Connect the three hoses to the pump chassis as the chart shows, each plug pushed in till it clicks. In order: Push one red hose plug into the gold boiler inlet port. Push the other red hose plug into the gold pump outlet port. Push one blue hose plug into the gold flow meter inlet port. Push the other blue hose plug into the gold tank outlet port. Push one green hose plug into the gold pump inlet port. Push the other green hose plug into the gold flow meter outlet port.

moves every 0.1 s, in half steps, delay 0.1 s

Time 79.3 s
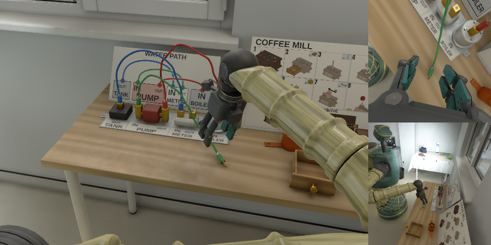C534 R526636428486596525588501547060e573592300

R508502497
hold
hold
hold
hold
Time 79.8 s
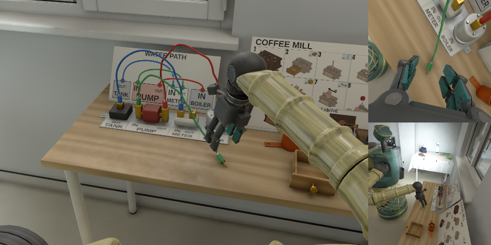C534 R528637427487596524588500548060e573592300

hold
R499510504499500499487
R496524510497502497466
R495546514496504499500
R494560519496504499500
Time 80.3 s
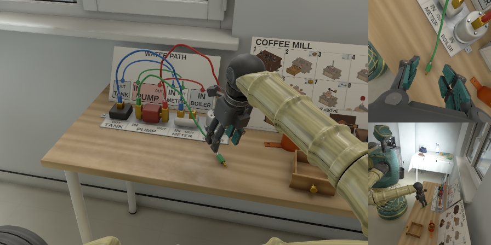C534 R528640428488597523588500547036e572589302

R495556517
R495542512
R495530506
R496518504
R497508503
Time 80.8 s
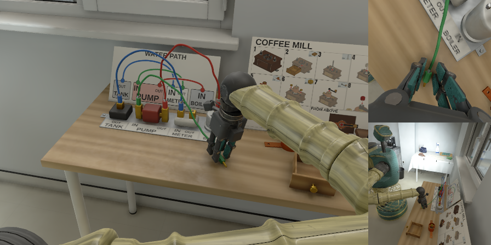C534 R527653432489597521589501546026e572586307

hold
R499500499
hold
hold
hold
R500498500499500499474
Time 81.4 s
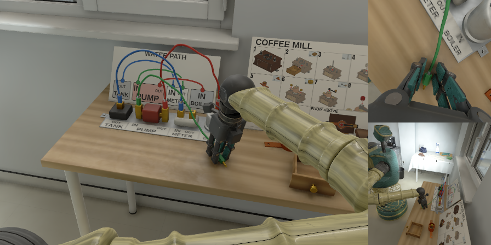C534 R527654432489597521589500546026e572586307

hold
hold
hold
R499492499
R501480496
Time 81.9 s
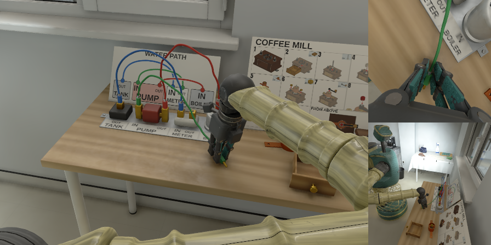C534 R527653432489597521589500546015e572585307

R501466496505504497500
R498454496512512495500
R492450503519518490500
R485454514528524487500
R480458522535528485500
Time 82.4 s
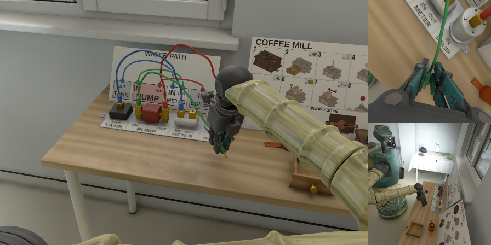C534 R526642433499594535594488533015e572590302

R475460528540528485500
R471464530543524487500
R468468533547520489500
R468470533549516490500
R467472535551514494500
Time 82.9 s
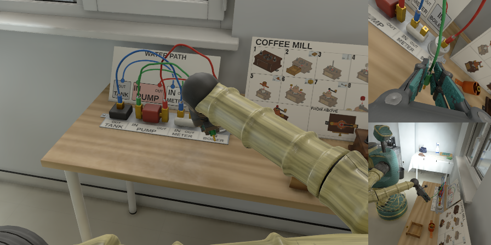C534 R519633441521571567595470502015e572589303

R464478535549510498500
R463480536550508501500
R464484538553506504500
R463488539552504508500
R466492542550500513500
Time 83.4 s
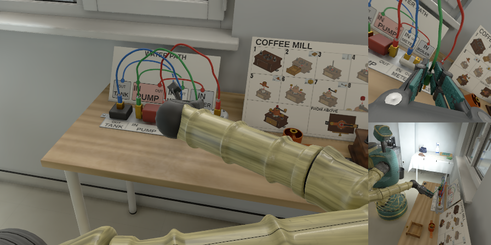C534 R509627452527534590595477480015e571584311

R469494544551498515500
R479496548545498516500
R489500552536500516500
R496504553525498514500
R503506551513498506500
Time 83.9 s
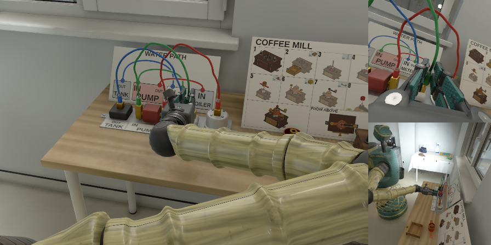C534 R505626465524502597597499476015e568581328

R507504541504500501500
R506504527
R504502514
R502500507
R499500504
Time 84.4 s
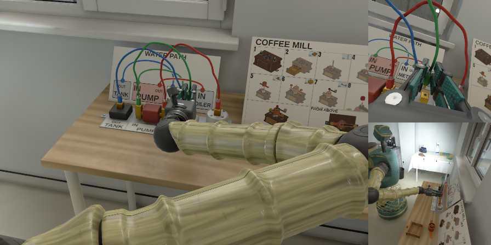C534 R507627472524500597597500476015e566579334

hold
hold
hold
R507510501499500501500
R513520503496500502500
R511524502
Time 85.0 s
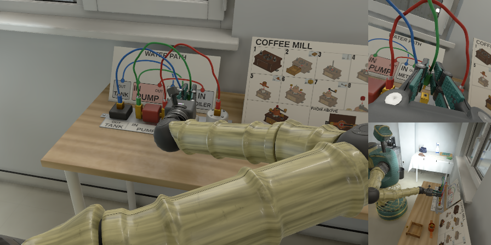C534 R507628472524501597597500476015e566580334

R507522501497500500500
R504516504
R502512507
R499516504
R497520500
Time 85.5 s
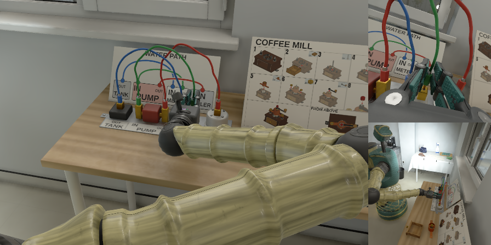C534 R509633474524503597597500476015e566581335

R499516501
hold
hold
R499510501
R499518501
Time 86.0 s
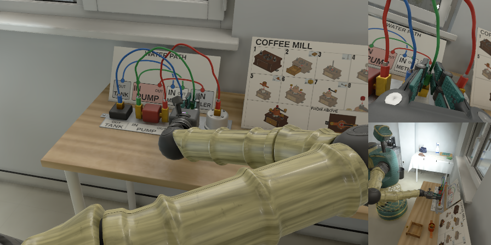C534 R509636473524503597597500476015e566581336

R499526501
R499530501
hold
R499522501
hold
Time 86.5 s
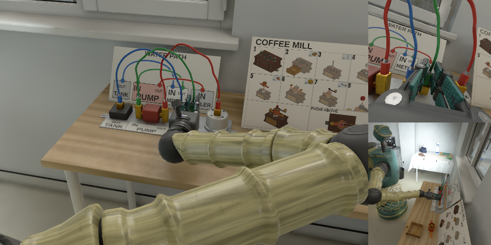C534 R509638473524500597597499476015e566582338

hold
R499508501
R499496501
R499494501
hold
hold
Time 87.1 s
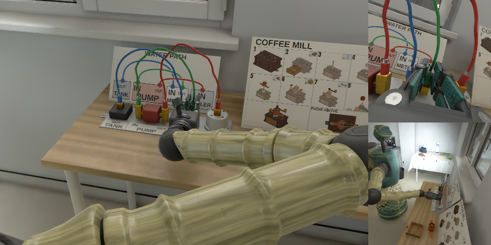C534 R509638473524503597597500476015e566582337

R497496500
R497498500501500501513
hold
R500500500
hold
R500500497
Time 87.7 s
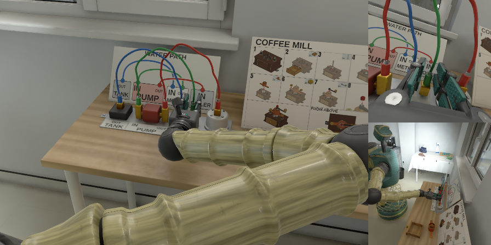C534 R509637474524503597597500476028e566582337

R496498489
R493494475
R487486454
R483474434500500500511
R481462419
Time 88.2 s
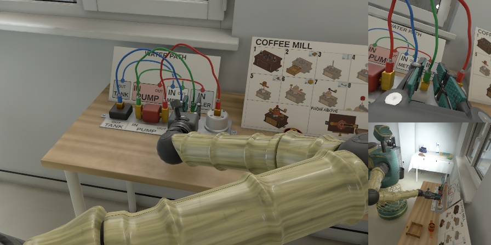C534 R508636468524503597597500476028e567583332

R478452414500500500521
R478446414
R480446420501498499508
R483454434
R488464450500500500500
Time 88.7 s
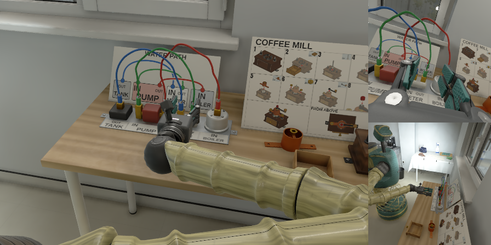C534 R502622444524503597597500476058e573595305

R491476468
R493484483
R498494493
R499498499501500499503
hold
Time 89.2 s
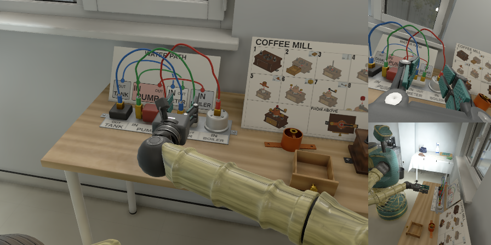C534 R501618437524503597597500476058e573598300

hold
hold
hold
hold
hold
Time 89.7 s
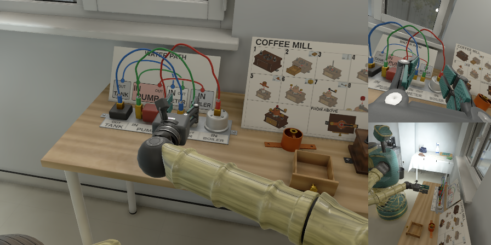C534 R501618437524503597597500476061e573598300

hold
hold
hold
hold
hold
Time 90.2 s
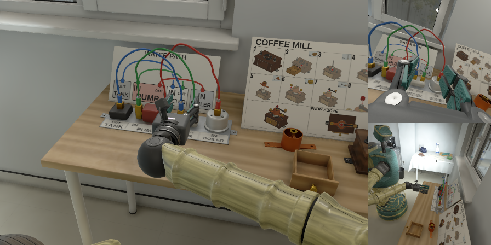C534 R501618437524503597597500476061e573598300

done
